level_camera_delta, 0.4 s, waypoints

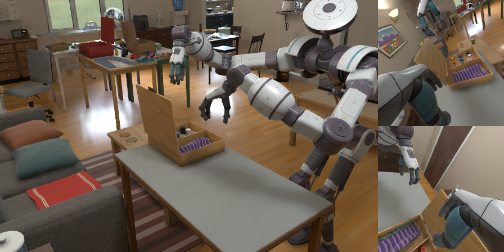R -64 484 1747, 1 100 0, -35 1 -94, 48, tips 21 24 153, 30 92 154, 5 93 154. L 112 593 1461, -1 100 -1, 82 0 -57, 73, tips 21 -11 153, 30 -105 155, 5 -105 154. Base. Camera 915, -1 40 92, 100 3 0

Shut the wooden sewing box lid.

R459474482500533501498t500502500i500500500m500500500 L545503445501487499506t500505500i500497500m500496500 B500500500
